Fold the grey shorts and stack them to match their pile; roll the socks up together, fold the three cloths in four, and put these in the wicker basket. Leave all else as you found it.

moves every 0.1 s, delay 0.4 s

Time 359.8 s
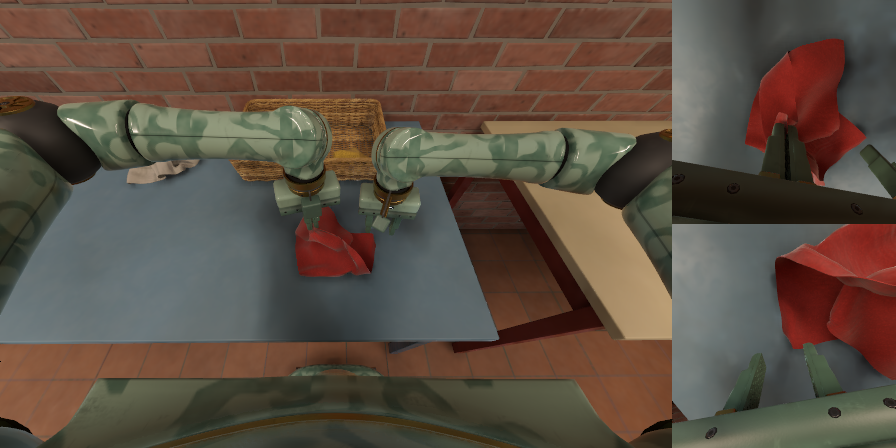C556 R525611325500600500401500514043e593546302 L487602323500600500597500525002e416540309 E500556

R497512499
R499510500501501501500
R500510499
R500509499500500500500
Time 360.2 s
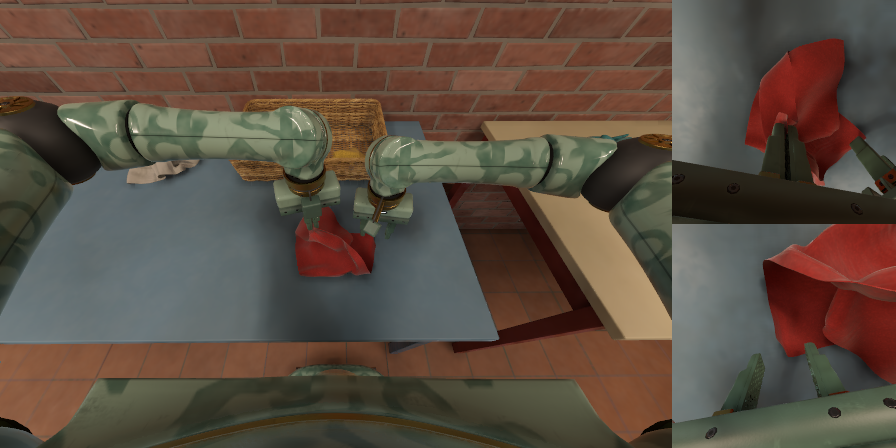C556 R522616324500600499402500520046e589549303 L487602323500600500597500525002e416540309 E500556

R500508500
R500507500
R500504499
hold
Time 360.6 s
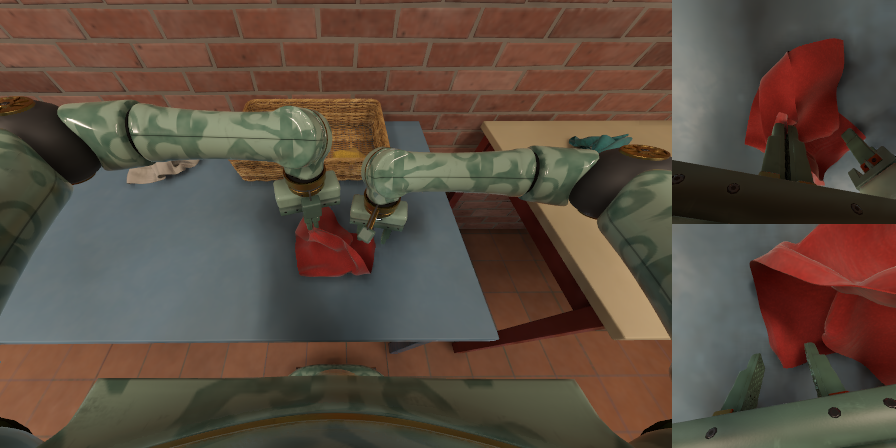C556 R521620324500600500402500521046e589552302 L487602323500600500597500525002e416540309 E500556

hold
R500501499500500500492
hold
hold
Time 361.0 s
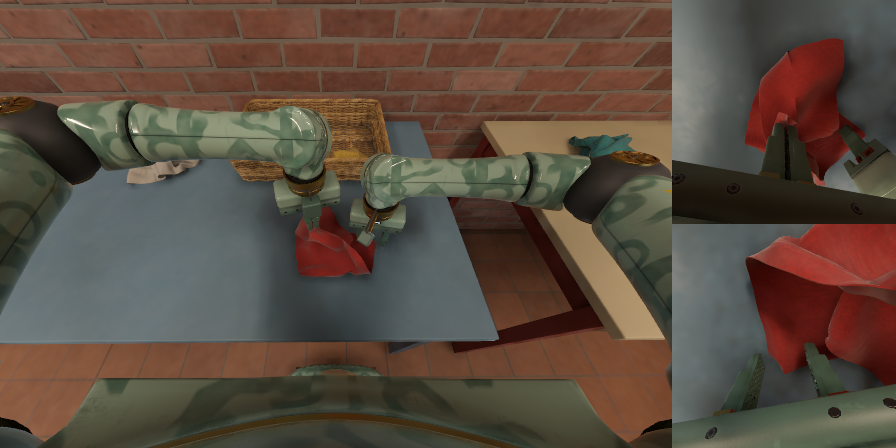C556 R521623325500600500402500521046e589554302 L487602323500600500597500525002e416540310 E500556

hold
hold
hold
hold
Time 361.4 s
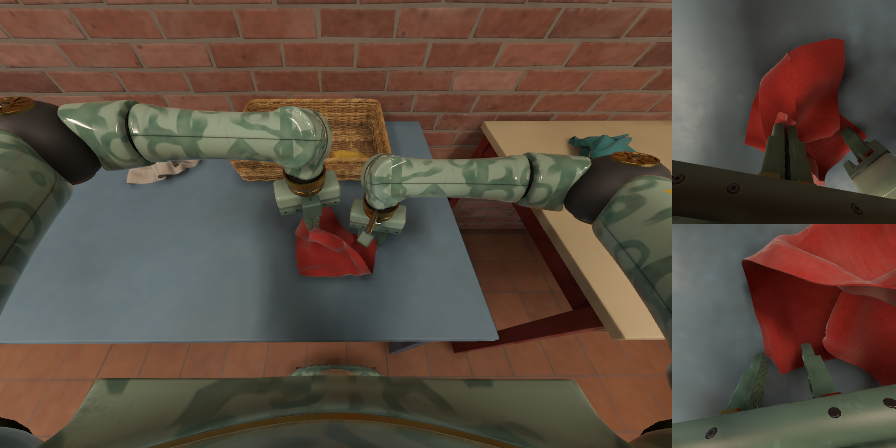C556 R521623325500600500402499521038e589554302 L487602323500600500597500525002e416540310 E500556

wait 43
R501501499500500499490
R501501499500500499490
hold
hold
R501501500499500500490
R501501500499500500490
R501501499500500500504
hold
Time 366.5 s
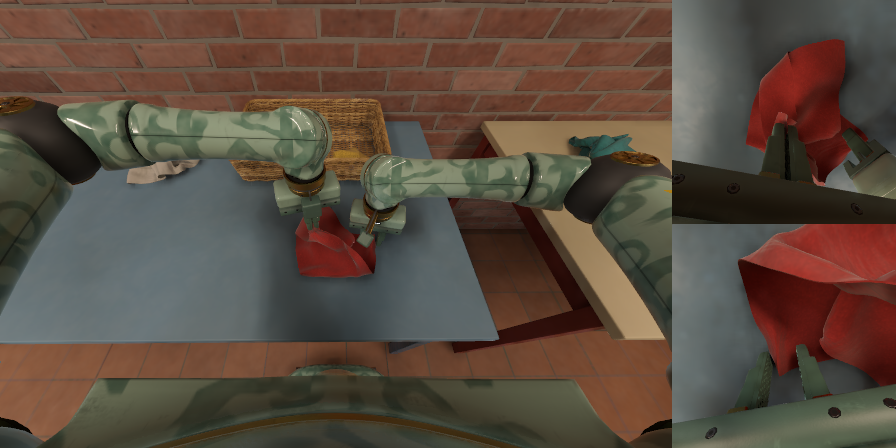C556 R521623324500600501402500521029e589554302 L487602323500600500597500525002e416540310 E500556

hold
R500501500500500499490
R500501500500500499490
R500501499500500500490
